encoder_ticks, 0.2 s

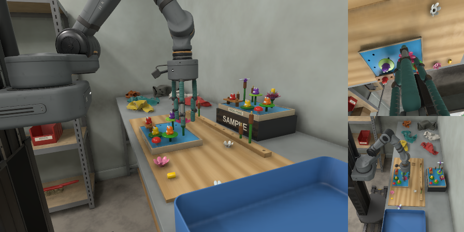R joints -57 78 32 117 -10 37 -61, 455 12 89, 0 0 -100, 52 -86 0, 49. Torso joints 762. Base. Camera 220 -595 279, 30 92 -26, 95 -32 -5
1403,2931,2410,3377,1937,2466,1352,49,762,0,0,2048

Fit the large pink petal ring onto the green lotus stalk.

1401,2933,2420,3379,1941,2451,1355,45,762,0,0,2048
